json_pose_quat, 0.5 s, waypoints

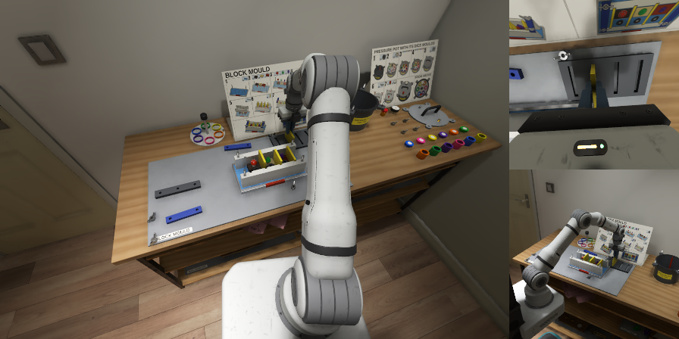R 699 -85 74, -1 0 -100, 21 -98 0, 7. Base. Camera 0 142 678, 63 -6 -77, -10 -99 0
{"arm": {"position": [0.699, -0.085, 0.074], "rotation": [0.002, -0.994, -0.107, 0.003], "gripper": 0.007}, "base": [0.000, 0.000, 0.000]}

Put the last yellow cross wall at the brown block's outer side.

{"arm": {"position": [0.693, -0.077, 0.145], "rotation": [0.002, -0.994, -0.107, 0.002], "gripper": 0.000}, "base": [0.001, 0.000, 0.000]}
